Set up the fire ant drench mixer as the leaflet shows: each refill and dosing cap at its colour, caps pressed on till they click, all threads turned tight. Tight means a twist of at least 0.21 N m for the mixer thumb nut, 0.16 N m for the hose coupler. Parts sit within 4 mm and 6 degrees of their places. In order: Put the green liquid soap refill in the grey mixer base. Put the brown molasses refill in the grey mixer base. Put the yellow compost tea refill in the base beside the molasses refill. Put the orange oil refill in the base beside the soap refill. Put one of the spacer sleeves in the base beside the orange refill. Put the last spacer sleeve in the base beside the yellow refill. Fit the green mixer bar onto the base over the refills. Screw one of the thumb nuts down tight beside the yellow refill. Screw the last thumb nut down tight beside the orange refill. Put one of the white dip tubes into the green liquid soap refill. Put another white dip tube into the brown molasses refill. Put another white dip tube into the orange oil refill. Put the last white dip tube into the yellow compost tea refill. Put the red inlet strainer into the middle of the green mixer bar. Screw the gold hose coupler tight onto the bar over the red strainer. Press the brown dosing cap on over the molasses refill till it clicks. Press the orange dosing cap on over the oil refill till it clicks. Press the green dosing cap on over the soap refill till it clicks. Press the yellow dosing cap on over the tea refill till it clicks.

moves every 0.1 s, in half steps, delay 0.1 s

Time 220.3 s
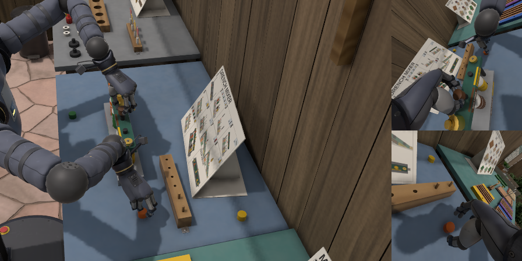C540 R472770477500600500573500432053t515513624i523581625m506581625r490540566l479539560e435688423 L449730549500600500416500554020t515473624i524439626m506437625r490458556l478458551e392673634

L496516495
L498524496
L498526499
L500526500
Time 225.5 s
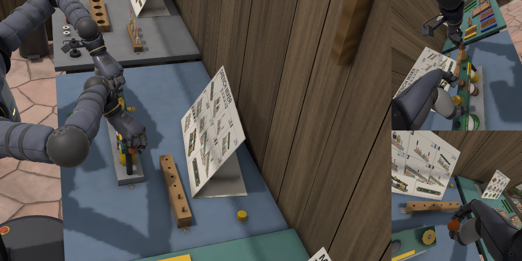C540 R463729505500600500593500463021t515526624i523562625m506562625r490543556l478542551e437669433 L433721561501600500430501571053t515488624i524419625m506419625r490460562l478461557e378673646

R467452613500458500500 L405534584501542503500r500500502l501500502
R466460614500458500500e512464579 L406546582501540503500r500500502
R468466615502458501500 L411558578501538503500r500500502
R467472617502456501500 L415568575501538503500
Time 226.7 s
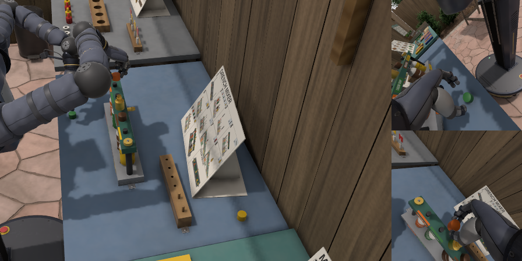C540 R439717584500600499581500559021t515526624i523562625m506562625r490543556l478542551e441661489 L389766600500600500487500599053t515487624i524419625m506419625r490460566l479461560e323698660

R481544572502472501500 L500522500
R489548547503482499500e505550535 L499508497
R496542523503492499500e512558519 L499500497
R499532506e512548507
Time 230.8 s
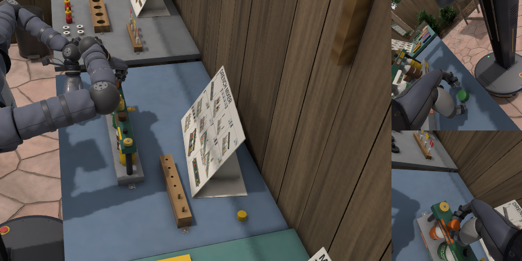C540 R435736599500600500568500573021t514526624i524562625m506562625r490543556l478542551e444686503 L390773600500600500487500599046t515484624i524423625m506422625r490460566l479461560e325699660

L498524499t500496500i500505500m500504500
L498512499i500505500m500504500
Lt500497500i500505500m500504500
Lt500497500i500505500m500504500
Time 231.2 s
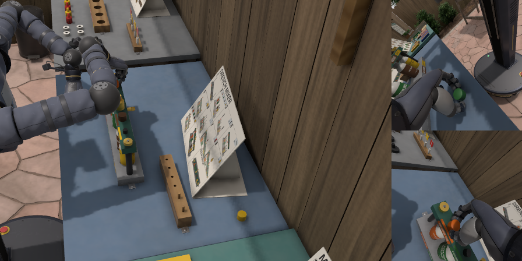C540 R435736599500600500568500573021t514526624i524561625m506562625r490543556l478542551e444686503 L389777600500600500487500599036t515480624i524429625m506427625r490460566l479461560e326700661

Lt500496500i500505500m500504500
Lt500496500i500505500m500504500
Lt500496500i500505500m500504500
Lt500496500i500505500m500504500
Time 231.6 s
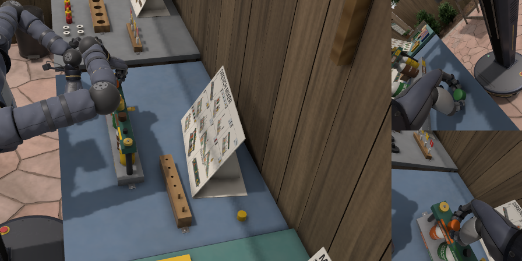C540 R435736599500600500568500573021t514526624i524561625m506562625r490543556l478542551e444686503 L389777600500600500487500599027t515476624i524434626m506432625r490460566l479461560e326700661

Lt500501500i500501500m500504500
Lm500504500
Lt500497500i499503499m500499500
Lt501486497i499508498m500503499r500499499l500500499
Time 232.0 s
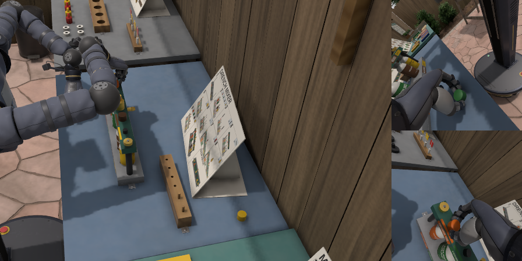C540 R435736599500600500568500573021t514526624i524561625m506562625r490543556l478542551e444686503 L389777600500600500487500599026t515477624i524436626m506436625r490460566l479461560e326700661

Lt502479495i499511497m500506497r500500497l500500497
Rt501519494i498491497m500491496 Lm499508497
R500492500t500507499i499497499m500497499 Lt502482495i498511497m499509497r500500497l501500497
R500490500t500499500i500501500m500501500 L500496500t502482495r500500497l501499498
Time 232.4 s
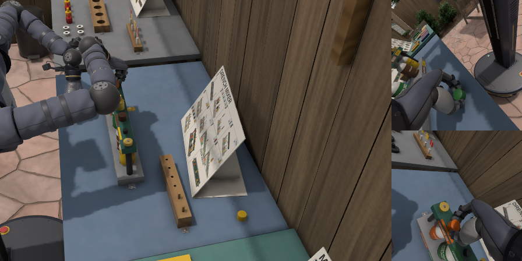C540 R435736599500600500568500573021t514526624i524562625m506562625r490543556l478542551e444686503 L390777600500600500487500599021t515473624i525437626m506436625r490460563l479461557e326700661

Rt500498500i500502500m500502500 L501472498t502481495i497512497l501499498
R498488499t500498500i500503500m500503500 L505444496500498500500i498512496r500500497l500500498
R498476496t500498500i500504500m500504500 L518414492500488500500
R502458492t501493500i500510500m500510500r500498504l500498504 L536396486500478500500r500499497l500500498e503480502
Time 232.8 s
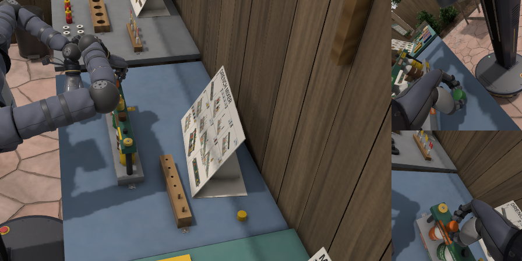C540 R435734599501600500568500573028t514522625i524565625m506565626r490543556l478542551e444685503 L391769599500600500485500599021t514473624i524438626m506437625r490460560l479460554e325699660

R513446466499502502500t501496500i500509500r500499504l500499503 L555392477500468500500t503479494i497512496m500509496l500499498e526478503
R525444433499504502500t501498500r500498507l501498506e508482475 L573398470500458500500t503477493l500499498e546478504
R537454404500508500500t500501500l501500503e521482413 L585408466500450500500t504475491i497514495m500510495r499499499l500499498
R544464384502508501500r500500504l500500503 L595414465500444500500
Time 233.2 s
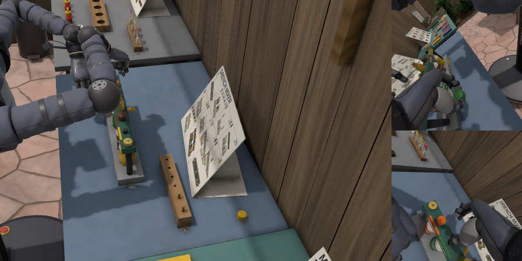C540 R439722589500600499570500571041t515518625i524574625m506574626r490541562l478540556e445680496 L404746594501600500459500591021t514473624i524438626m506437625r490459557l478459552e329695661

R544472377500508500500r500500502l500500502 L599424460500440500500r500499499l500499499
R544480377499510502500r500500502 L600434459500438500500r500499499e602452483
R545484378499510502500 L596448463500442500500
R546488377497510501500r500500501l501500501 L586464467500448500500
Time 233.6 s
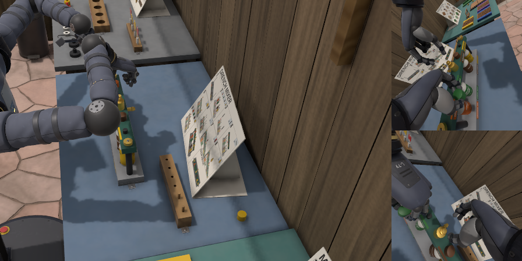C540 R449716562500600501575500566041t515519625i524574625m506575626r490540565l478540558e449677470 L426730586500600500423500564020t515472624i525438626m506437624r490458556l478458551e350687660

R546492377497510501500r500500501 L569484473499458497500
R546492377500510500500 L550502481499468497500
R544494377500508500500l500499501 L527516490500482500500
R543496379497508501500 L508522498
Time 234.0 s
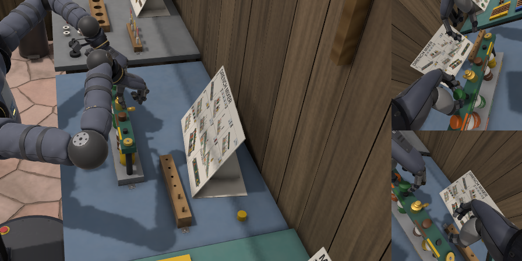C540 R460714535500600501580499560041t515519625i524574625m506575626r490540566l479540559e445680443 L440727580500600500408500540020t515472624i525438626m506437624r490458556l478458551e366680654

R544498380497510501500 L499518502
R544498380500510500500 L499512502
R545502378500510500500
R546504377500510500500e432514426
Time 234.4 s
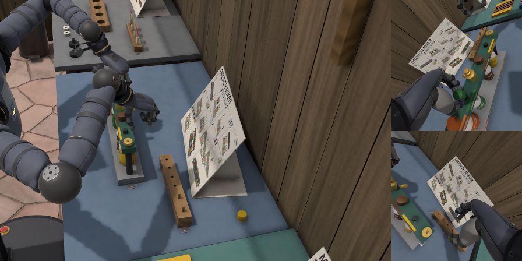C540 R470714508500600500584500554041t515519625i524574625m506575626r490540566l478539560e433686420 L440730581500600500408500539020t515472624i525438626m506437624r490458556l478458551e367682654

R545506383500510500500
R541508390498510499500
R534512406497508501500 Lt503476492i497515494r500499500
R528514424
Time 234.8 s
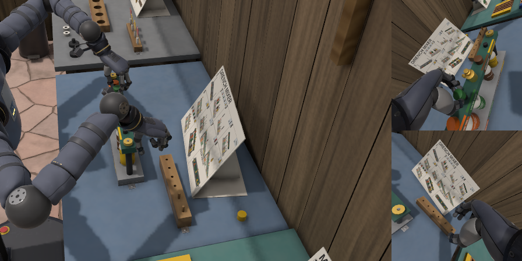C540 R480716482500600500588500548041t515519625i524574625m506575626r490540566l478539560e418689406 L440730580500600500408500539020t515472624i525438626m506437624r490458556l478458551e368682654

R521518448500504500500
R512518468
R505510487
hold
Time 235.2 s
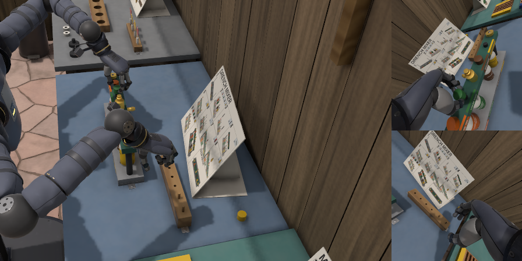C540 R484719472500600500589500546041t515519625i524574625m506575626r490540566l478539560e412692401 L440730580500600500408500539020t515472624i524438625m506437624r490457556l478458551e367682654

R500500500
hold
L498500499
L497506501497500498500
L497514501490498497500
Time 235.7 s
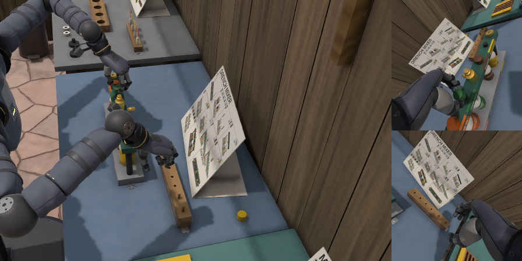C540 R484719472500600500589500546041t515519625i524574625m506575626r490540566l478539560e412692401 L440730580500600500408500539020t515472624i524438625m506437624r490457556l478458551e367682654

L497522501e490510506
L499526502e495506504
L500526500
L501522498
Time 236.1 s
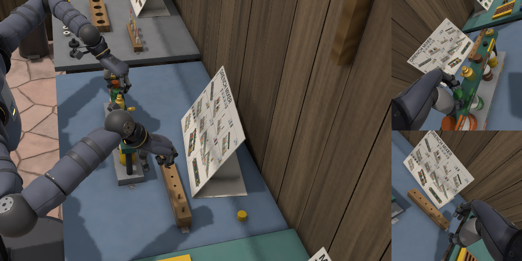C540 R484719472500600500589500546041t515519625i524574625m506575626r490540566l478539560e412692401 L440734581501600496408503538020t515472624i524438625m506437624r490457556l478458551e366684655

L498518499
L499520502
hold
L499514502
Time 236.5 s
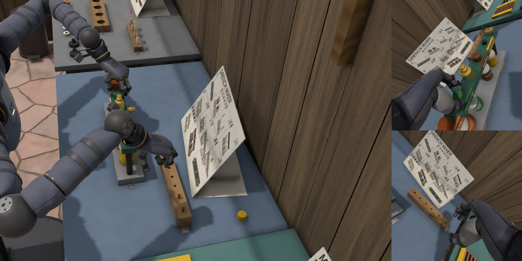C540 R483719472500600500589500546041t515519625i524574625m506575626r490540566l478539560e412692401 L440737580503600495408504538020t514473624i524438625m506437624r490457556l478458551e366685655

L499504502
L499496502
L499494502
L499492502
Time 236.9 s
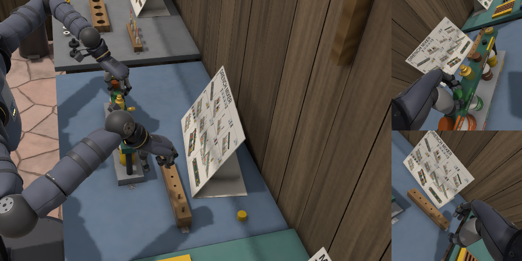C540 R484720472500600500589500546041t515519625i524574625m506575626r490540566l478539560e412692401 L440736580501600495408503538020t515473624i525438625m506437624r490457556l478458551e366685655

hold
L499492502i496516494m500510497
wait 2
R515514502501504498500t500494500i499507500m500506500 L499490502t501487497i499509498m500505498
R536530505501506498500 L499488502t500499500i501500500m500500499
R563538507500510496500 Lt500501500i501499500m500499500
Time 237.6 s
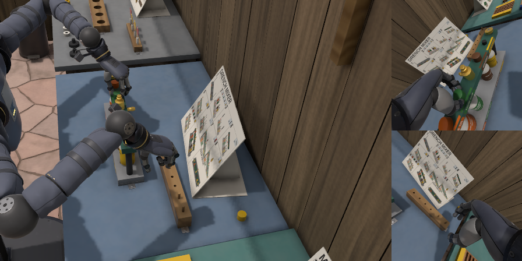C540 R485721472500600500589500545043t515518625i524575626m506576626r490540566l478539560e413692401 L440736580501600496408503538021t515473624i524437626m505436625r490457556l478458551e366685655

R587542506502512492500 L500486500t500502499i500498499m500498499
R600544507502514492500 L500470500t500503499i500497499m500497499
R605546506502516492500 L499456506t500507500i500491500m500492500r500501502l500501501
R607548507503516490500e554508547 L494446531i499490500m500491501r500500504l501503503
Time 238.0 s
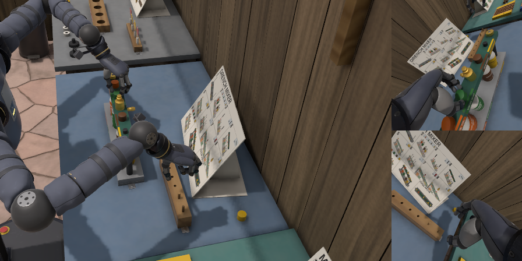C540 R503730473504600501593496537053t515513625i523581625m506581626r490540566l478539560e422694408 L440733580502600496408503538026t515475624i525434625m505434624r490457556l478458551e366684655

R606548508503516490500e554510554 L489444563i499493500m501494501r500501504l500501504
R605550510502516489500e551516560 L482450594502500501500r500503504l500501503
R603556509502516489500 L479462612r500503504l500499504
R599560509502516489500 L480470622502502501500m500499500r500502504l501501504
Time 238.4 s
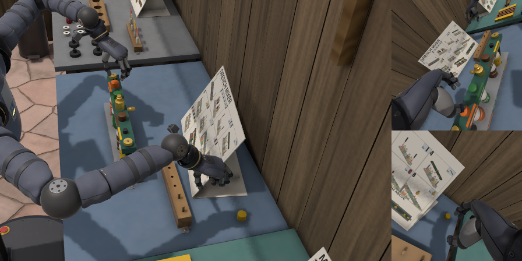C540 R524739475509600503596491527053t515513625i523581625m506581626r490540566l478539560e434697420 L438722590502600496408503538041t514482624i524425625m506425625r490458560l478460554e355682658

R591568507501516491500 L480480622r500500502l501501504e428516512
R576574505500512493500 L480486622503500502500r500500502e440514507
R558574504500508493500 L479490624e450512503
R536568502501506494500 L479496620503500502500r500499501
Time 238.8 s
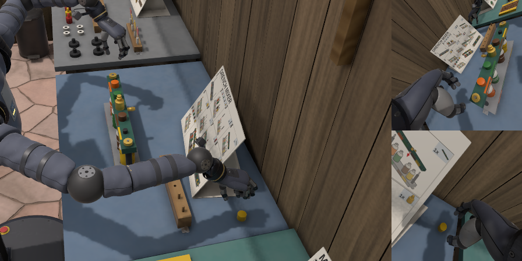C540 R547756477515599502598485515053t515513625i523581625m506581626r490540566l478539560e444704438 L433716621501600498408502539042t514482624i524425625m506425625r490461564l479461559e339686661

R518558501 L480500613r500499501
R508542498499502497500 L482506594
R503526499 L486512575
R500514500 L491516551503500499500
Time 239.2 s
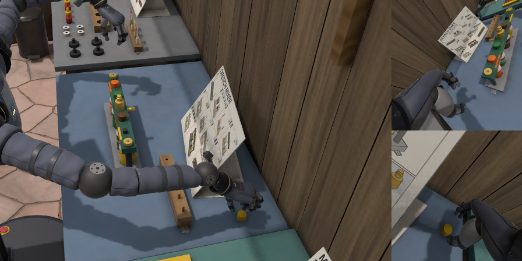C540 R552769477517599502598483512053t515513625i523581625m506581626r490540566l478539560e446711447 L428716645500600499408501539043t514482624i524425625m506425625r490460566l479461559e331689661

L495518529
L497512512502500501500
L501504503
hold
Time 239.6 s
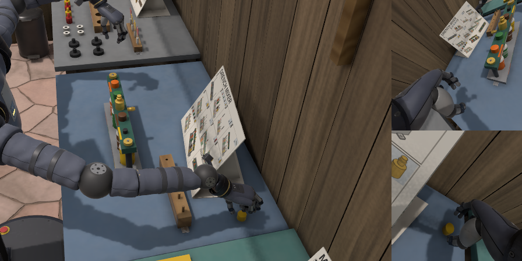C540 R552770477517598502598482512053t515513625i523581625m506581626r490540566l478539560e446712447 L427719653500600500408500539043t514482624i524425625m506425625r490460566l479461559e329690661

L500500500
R500502500t500506500i500496500m500495500
R500516500t500507500i500495500
R500532500t500507500m500495500
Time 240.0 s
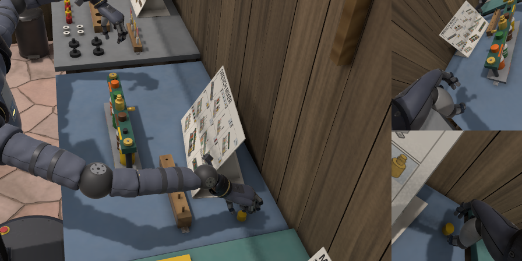C540 R552771477518598502598482512048t515516625i523579626m506578626r490540566l478539560e446712447 L427719653500600500408500539043t514482624i524425625m506425625r490460566l479461559e330690661

R499534502t500505500i500495500m500495500
R497526501t500504500i500495500m500495500
R498512499t500504500i500495500m500494500
Rt500505500i500495500m500494500
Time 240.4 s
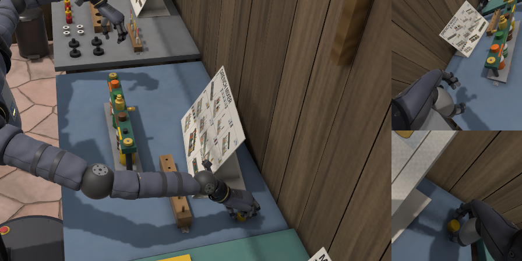C540 R552777477517598502598483512035t515522625i523573625m506572626r490540566l478539560e446715449 L427719653500600500408500539043t514482624i524425625m506425625r490460566l479461559e330690661

Rt500505500i500495500m500494500
Rt500505500i500495500m500494500
Rt500503500i500495500m500497500
Rt500502499i500499499
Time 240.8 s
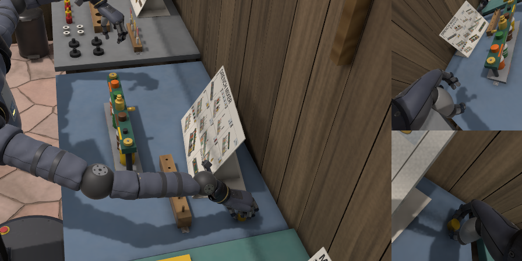C540 R552777477517598502598482512026t515526625i523568626m506566626r490540566l478539560e446715450 L427719653500600500408500539043t514482624i524425625m506425625r490460566l479461559e330690661

Rt501512497i500496499m500495498r500500499l500501499
Rt502522493i499491497m500490495r500500497l501500497
Rt503527490i499488496m500487494
Rt502526491i498488496r500500497l501501497
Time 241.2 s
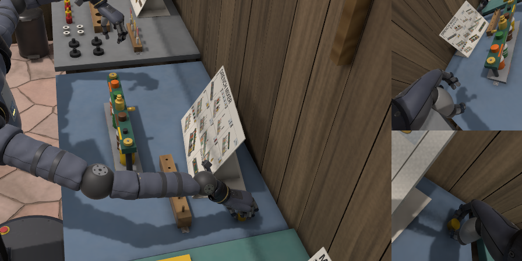C540 R552777477517598502598482512023t515528624i524567625m506565625r490540564l479539558e446715450 L427719653500600500408500539043t514482624i524425625m506425625r490460566l479461559e330690661

R500494500i498488496r500500497l501501497
R500472500i498488497
R497444501r500500497l500500498
R491414504500498500500
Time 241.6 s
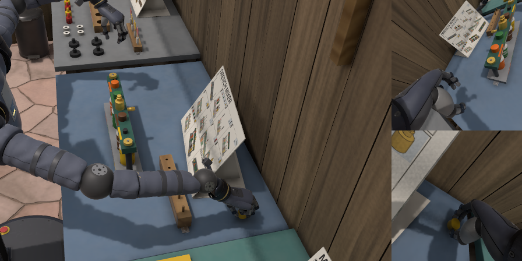C540 R552773477517598502598482512021t516529624i524566625m506564624r490540561l479540555e446714448 L427719653500600500408500539043t514482624i524425625m506425625r490460566l479461559e330690661

R482392511500494500500r500501497l500500498
R468382519500490500500
R453386526502488501500
R440394532501486503500m499489496r500501498l500501498
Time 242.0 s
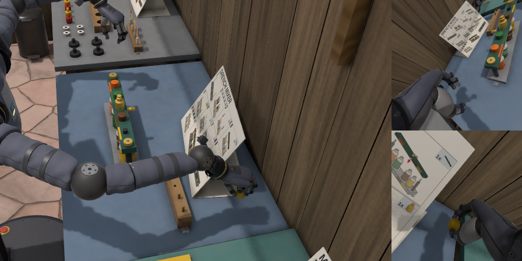C540 R547750480518598503597482517021t516529624i524566625m506564624r490541558l479540553e444703439 L427719653500600500408500539043t514482624i524425625m506425625r490460566l479461559e330690661

R430402538499482502500
R418412545500478500500
R411424550502476501500r500501499l500501500
R404436553501474503500
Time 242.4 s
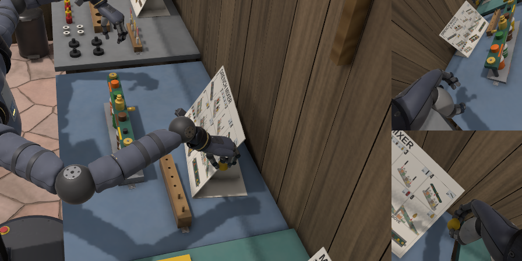C540 R530729489518598505593482531021t516529624i524566625m505564625r490542556l478541551e439695428 L427719653500600500408500539043t514482624i524425625m506425625r490460566l479461559e330690661

R398446556501474503500
R394456559501472503500
R391464560501472503500
R390472561501470503500
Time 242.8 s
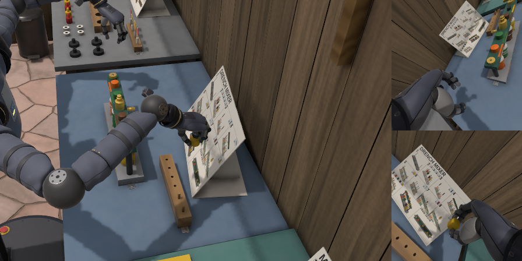C540 R507718501516598508585482549021t516529624i524566625m505564625r490542556l478542551e434691421 L427719653500600500408500539043t514482624i524425625m506425625r490460566l479461559e330690661

R389480563499470502500e492486491
R389490563499470502500e496488495
R388498562501470503500e500496500
R388508562501470503500e504498505
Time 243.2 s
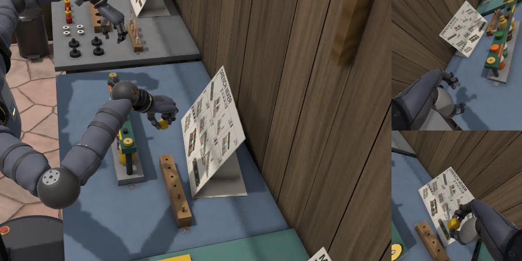C540 R483714515514598511573482566021t516529624i524566625m505564625r490542556l478542551e432688419 L427719653500600500408500539043t514482624i524425625m506425625r490460566l479461559e330690661

R392520562501472503500
R403532555501474503500
R418540545502478501500t500525491m500490496r499501500
R444546532502486501500
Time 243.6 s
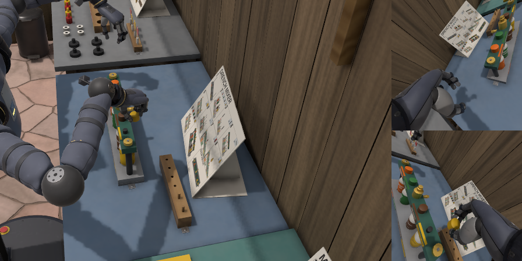C540 R460719527511598514558483580021t516529624i524566625m505564625r490542556l478542551e434689421 L427719653500600500408500539043t514482624i524425625m506425625r490460566l479461559e330690661

R468548519499492502500
R486540508499496502500
R495528501
R498516499
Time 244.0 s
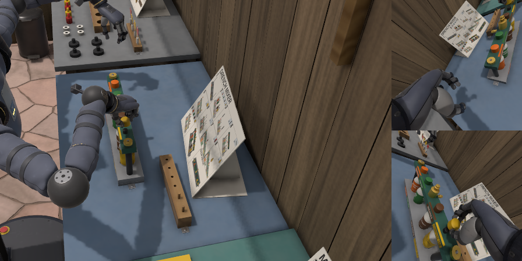C540 R454728531509599514554483583021t515529624i524565625m505564625r489543556l478542551e436693423 L427719653500600500408500539043t514482624i524425625m506425625r490460566l479461559e330690661

R500508500
hold
hold
R501500498
hold
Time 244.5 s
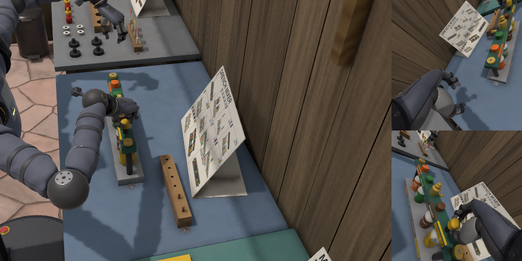C540 R454730531509599514554483583021t515529624i524565625m505564625r489543556l478542551e435694423 L427719653500600500408500539043t514482624i524425625m506425625r490460566l479461559e330690661

hold
R500508500493500505500
R501516498487500511500
R502522501490498510500
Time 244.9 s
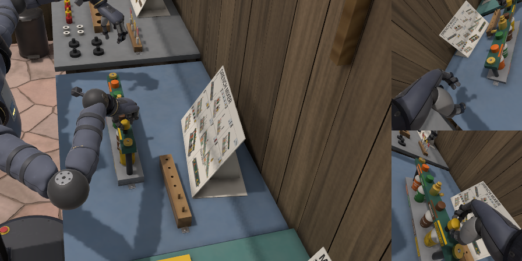C540 R454731530508599512554486583021t515529624i524565625m505564625r489543556l478542551e436694424 L427719653500600500408500539043t514482624i524425625m506425625r490460566l479461559e330690661

R502526501
R498528499
R498530499
R501518498
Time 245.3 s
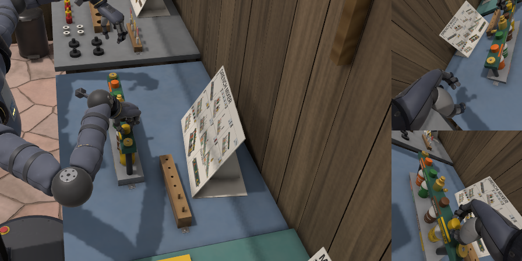C540 R453736530503600507554492584021t514529624i524566625m505564625r489543556l478542551e437695425 L427719653500600500408500539043t514482624i524425625m506425625r490460566l479461559e330690661

R503518499e500502500
Re502500501
R503514499
R503506499
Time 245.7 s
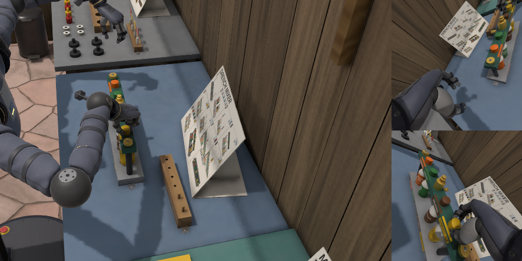C540 R453737530504600508554491584020t514529624i524565625m505564624r489543556l478542551e437695425 L427719653500600500408500539043t514482624i524425625m506425625r490460566l479461559e330690661

R503498499t503524491i498488496m500490497
R503494499
R503492499
hold
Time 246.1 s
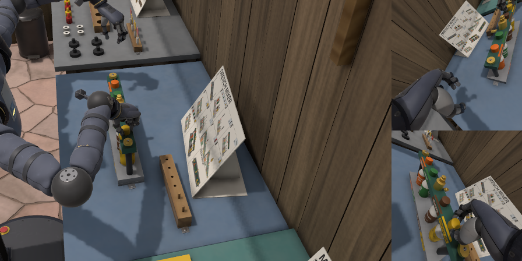C540 R453737530503600507554492584021t514529624i523566625m506564625r489543556l478542551e437695425 L427719653500600500408500539043t514482624i524425625m506425625r490460566l479461559e330690661

hold
R503490499t501513496i499493498m500495498
Rt499500500i500499500m500499500
R503488499t500499500i500501500m500501500
R501486498t500498500i500503500m500503500
R498474499t500497500i500503500m500504500
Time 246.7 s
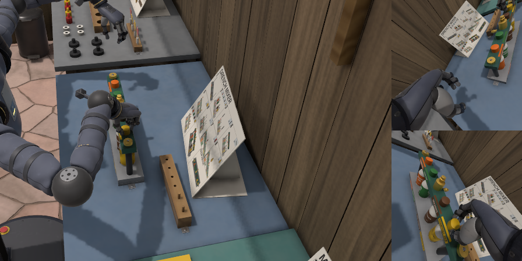C540 R454736530503600507554493584023t514527624i524567625m506565625r489543556l478542551e437694425 L427719653500600500408500539043t514482624i524425625m506425625r490460566l479461559e330690661

R500458496500502500500t500492500i500508500m500508500r500499502l500499501
R510448478500506500500t501490500i500509500m500510500r500500504l500500503
R523444456499512502500i500506500r500499504l500499504
R537448429496518502500
